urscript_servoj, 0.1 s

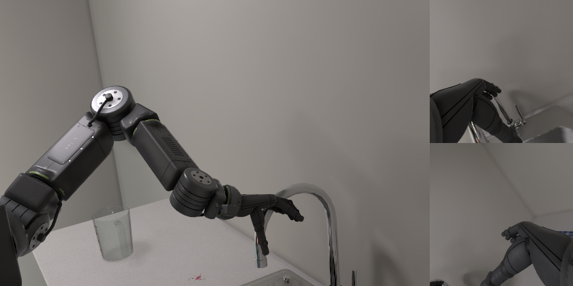R joints 27 18 -11 134 -139 66 -94, 494 -51 376, 23 96 -14, 97 -22 5, 81, tips 13 -10 103, 18 89 104, 3 90 105, -11 90 102, -24 88 86. L joints -28 126 19 122 -135 69 -52, 541 380 299, 44 11 -89, -56 -74 -37, 81, tips 13 10 103, 18 -89 104, 4 -90 105, -10 -90 102, -24 -87 86. Torso joints 836. Camera 727 -519 733, -31 92 -25, 95 29 -11
servoj([0.4775, 0.3089, -0.1899, 2.3433, -2.4267, 1.1473, -1.6470]) # right
rq_move(0) # right
set_thumb([0.013, -0.010, 0.103]) # right
set_index([0.018, 0.089, 0.104]) # right
set_middle([0.003, 0.090, 0.105]) # right
set_ring([-0.011, 0.090, 0.102]) # right
set_little([-0.024, 0.088, 0.086]) # right
servoj([-0.4854, 2.1987, 0.3353, 2.1339, -2.3614, 1.2042, -0.9140]) # left
rq_move(0) # left
set_thumb([0.013, 0.010, 0.103]) # left
set_index([0.018, -0.089, 0.104]) # left
set_middle([0.004, -0.090, 0.105]) # left
set_ring([-0.010, -0.090, 0.102]) # left
set_little([-0.024, -0.087, 0.086]) # left
set_torso([0.836])

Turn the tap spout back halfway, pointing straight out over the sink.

servoj([0.4767, 0.3095, -0.1889, 2.3441, -2.4257, 1.1472, -1.6471]) # right
servoj([-0.4590, 2.2312, 0.3655, 2.1519, -2.3014, 1.2309, -0.9194]) # left
set_ring([-0.011, -0.090, 0.102]) # left
set_little([-0.024, -0.088, 0.085]) # left
